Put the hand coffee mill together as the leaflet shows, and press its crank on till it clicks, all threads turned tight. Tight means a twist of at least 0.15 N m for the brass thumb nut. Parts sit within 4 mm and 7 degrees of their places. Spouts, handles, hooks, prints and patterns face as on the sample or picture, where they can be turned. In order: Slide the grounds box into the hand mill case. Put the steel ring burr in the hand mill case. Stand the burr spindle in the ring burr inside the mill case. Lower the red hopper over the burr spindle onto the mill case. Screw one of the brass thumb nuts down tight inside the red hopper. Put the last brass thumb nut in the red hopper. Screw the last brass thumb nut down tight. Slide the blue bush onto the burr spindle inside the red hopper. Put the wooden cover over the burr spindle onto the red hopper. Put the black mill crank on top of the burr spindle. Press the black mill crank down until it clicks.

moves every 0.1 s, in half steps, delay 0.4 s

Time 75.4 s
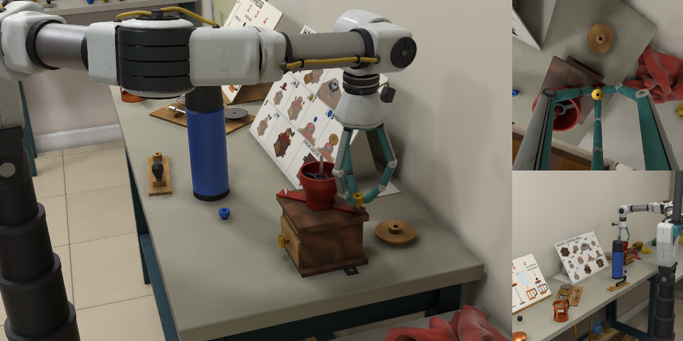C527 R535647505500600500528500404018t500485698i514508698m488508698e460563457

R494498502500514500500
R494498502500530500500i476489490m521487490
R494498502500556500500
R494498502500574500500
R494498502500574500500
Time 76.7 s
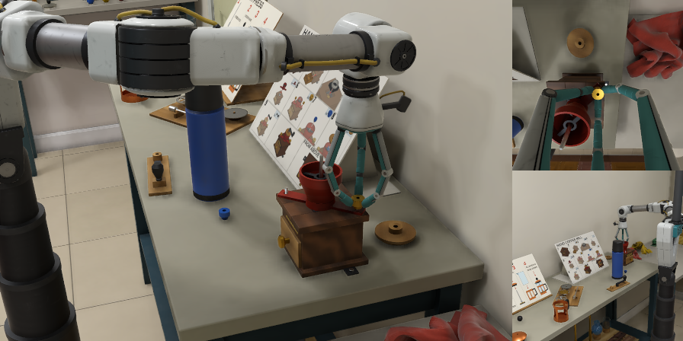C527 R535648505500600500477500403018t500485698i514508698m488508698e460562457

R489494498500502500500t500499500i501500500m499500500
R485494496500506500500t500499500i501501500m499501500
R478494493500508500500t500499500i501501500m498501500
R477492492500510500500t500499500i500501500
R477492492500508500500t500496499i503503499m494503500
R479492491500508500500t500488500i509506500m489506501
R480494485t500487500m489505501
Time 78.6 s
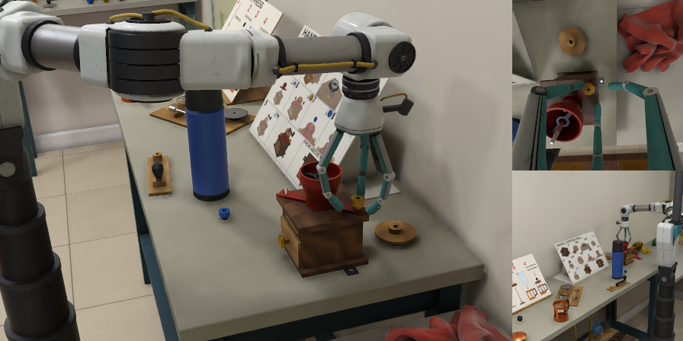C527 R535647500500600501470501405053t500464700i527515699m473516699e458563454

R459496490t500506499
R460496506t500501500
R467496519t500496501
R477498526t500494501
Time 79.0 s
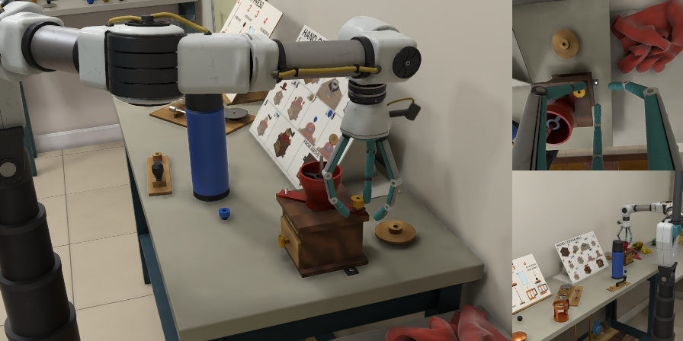C527 R536647495501600500469501405049t500469699i527515699m473516699e457563452

R486496532t500495501
R499498533
R507498531t500495501
R516498523t500496501
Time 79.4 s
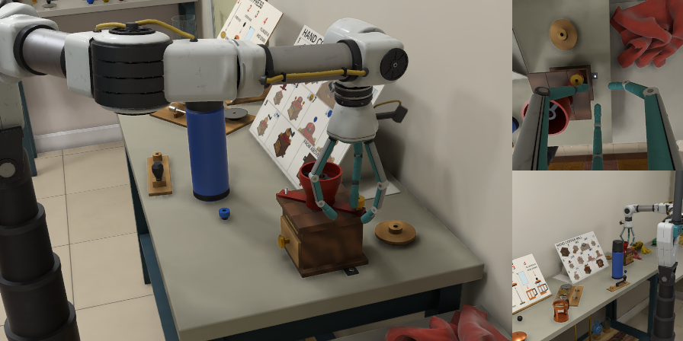C527 R530647495500600500470500405047t500473698i527515699m473516699e453564448

R521498512
R523498501
R523498494
R521498488
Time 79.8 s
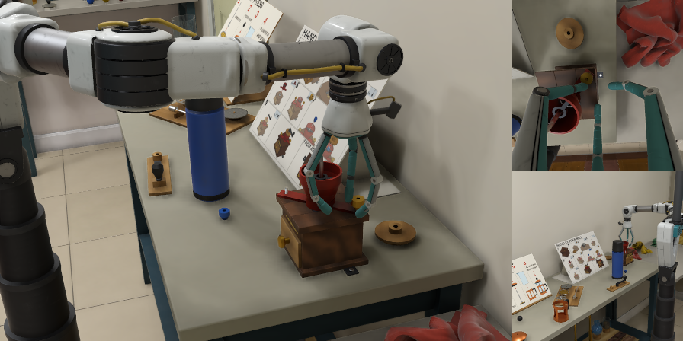C527 R530647500500600500470500405049t500470699i527515699m473516699e455563451

R517498483t500504500
R512498475
R504500471t500506499e499496498
R491500467t500508499e489496488
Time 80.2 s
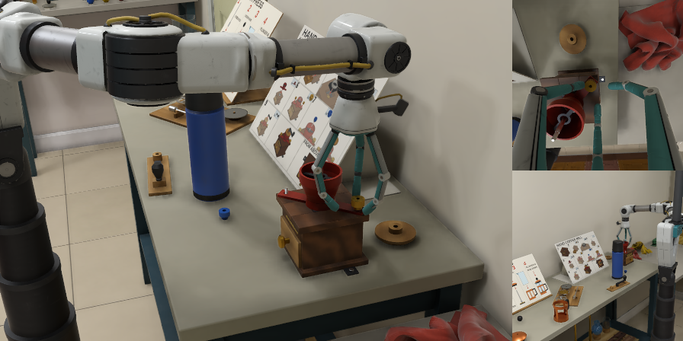C527 R533647501500600500470500405052t500464700i527515699m473516699e457563453

R480500468t500509498e485500482
R467500474t500510498
R456498487t500509498
R455496505
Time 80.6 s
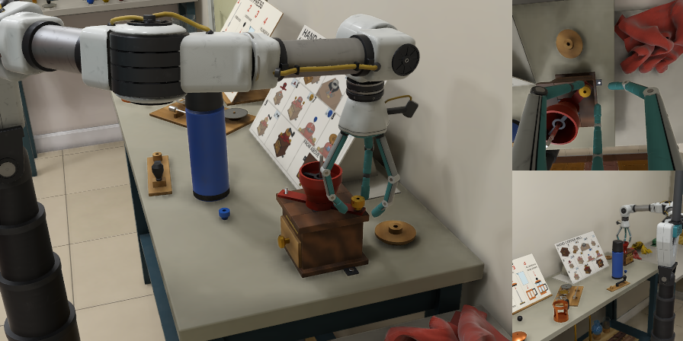C527 R536647498500600501470501405053t500463701i527515699m473516699e458563454

R463496516t500499500
R477498526t500496501
R486498529t500495501
R497498531t500495501
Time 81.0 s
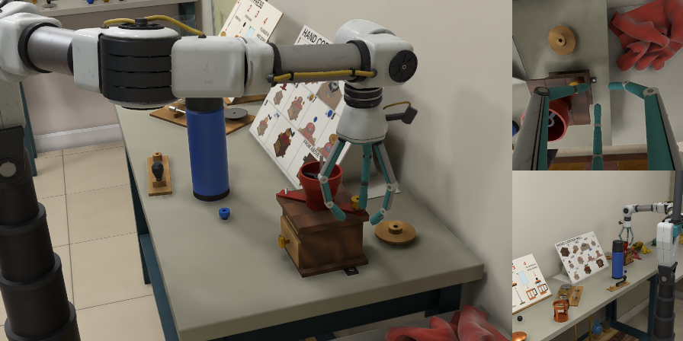C527 R533648493501600501469501405046t500474698i527515699m473516699e454563449

R506498530t500495501
R516498523t500496501
R522498514t500496501
R524498503
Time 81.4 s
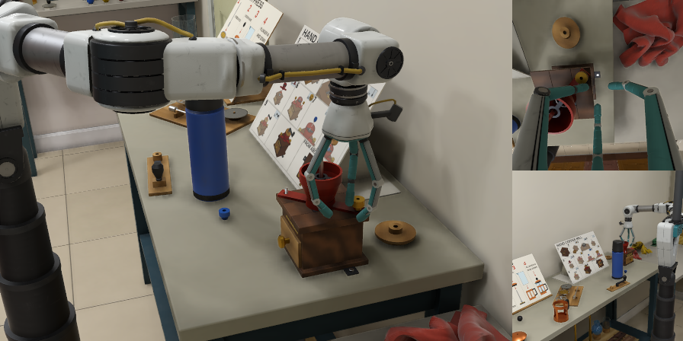C527 R529647496500600500470500405047t500473698i527515699m473516699e453563449

R524498496
R521498488
R517498483t500503500
R512498475t500505499
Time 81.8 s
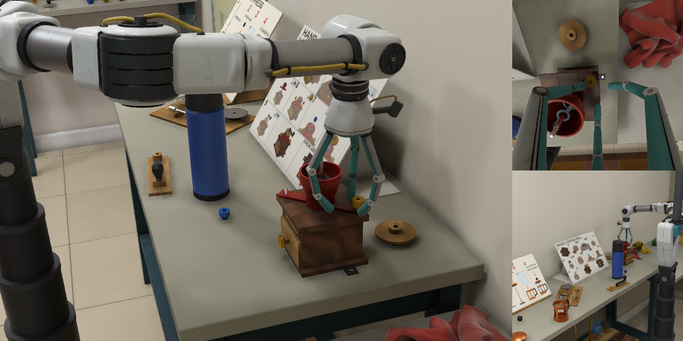C527 R531647501500600500470500405051t500466700i527515699m473516699e457563453

R504498471t500507499
R493498466t500508499
R481498467t500510498
R467498474t500511498
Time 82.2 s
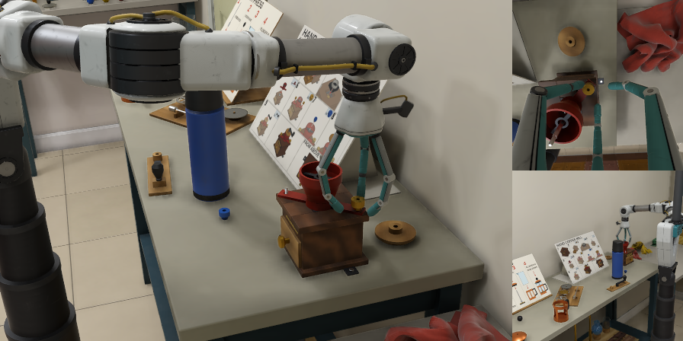C527 R535647500500600500470500405053t500463701i527515699m473516699e458563454

R458496488
R456494507
R464496518t500499500
R475498527t500496501
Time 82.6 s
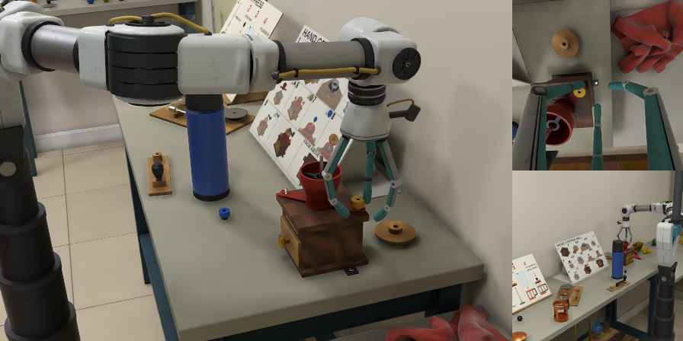C527 R536648495501600500469501405051t500466700i527515699m473516699e457563452

R486498532t500496501
R497498531t500495501
R508498529t500495501
R517498520
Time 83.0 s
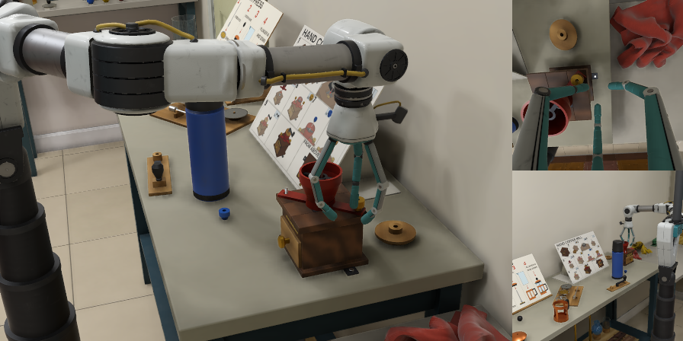C527 R530647494501600500469501405046t500473699i527515699m473516699e453564449

R521498512
R524498503t500498500
R524498496
R525498483t500502500
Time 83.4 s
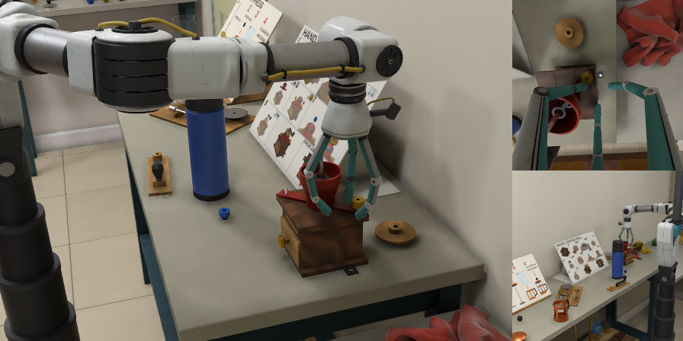C527 R529648499500600500470500405048t500470699i527515699m473516699e455564450

R524498476t500504499e512496514
R517498476t500506499
hold
Rt500508499
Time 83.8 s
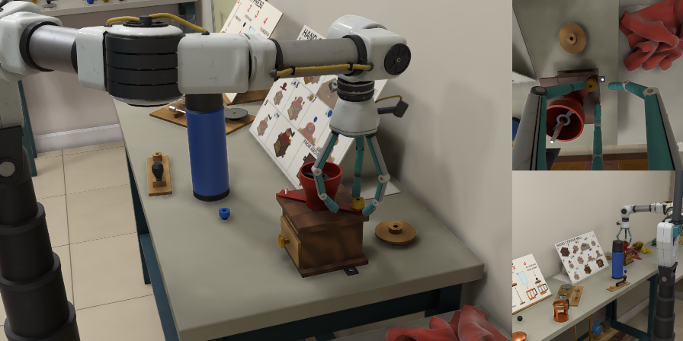C527 R533648501500600500470500405052t500464700i527515699m473516699e457563453

Rt500507499
Rt500506499
R494496499
hold
